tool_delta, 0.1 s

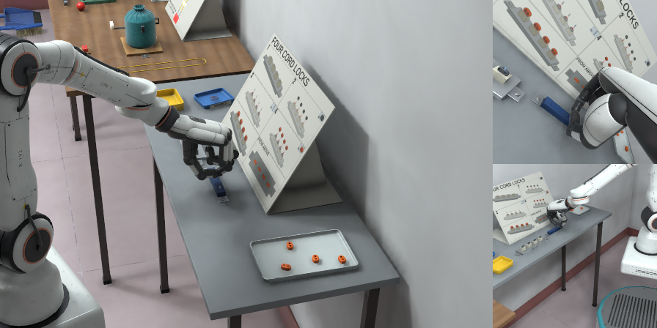R -54 1046 1544, 24 96 -15, 94 -19 27, 0, tips 24 58 154, 26 75 157, 9 64 88, -14 61 79, -31 59 72. Base. Camera 1077, 1 55 84, 100 -1 0

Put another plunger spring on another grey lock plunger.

R507500494t501505498i501495497m499500501r500500500l501500500
